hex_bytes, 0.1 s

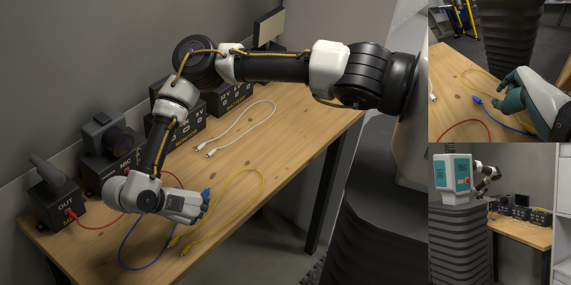R -35 942 780, 23 77 60, 95 -5 -30, 7, tips 15 31 124, 16 63 125, 7 43 74, -10 41 66, -22 39 59. Base. Camera 1018, 1 69 72, 100 -1 0

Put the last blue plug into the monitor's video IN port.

8287CD88E76180C876ECE800800800800800800800800800800800800800800800800800800
